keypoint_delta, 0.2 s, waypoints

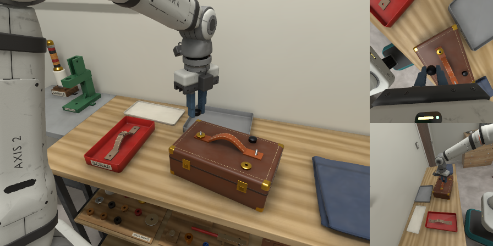R 28 323 545, 1 100 -1, 80 0 60, 24. Camera 1355, -1 56 83, 100 1 0

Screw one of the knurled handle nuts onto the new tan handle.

R508502518521500513480500489
